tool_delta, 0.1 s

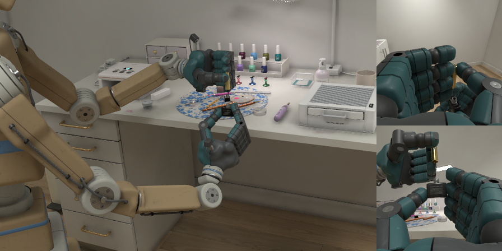R 72 611 1452, 34 -60 73, 92 5 -38, 31, tips 0 -35 180, 43 22 183, 14 22 183, -14 22 183, -43 22 183. L 89 492 1498, 71 -6 -70, -71 -5 -71, 4, tips 0 45 180, 43 15 161, 14 15 161, -14 15 161, -43 15 161. Camera 719, -3 40 92, 100 9 0

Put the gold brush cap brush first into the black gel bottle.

R501501500500500500485t500516496i500493498m500489496r500493498l500493498 L499498500500500500496t500491499i500503498m500503497r500503497l500503498
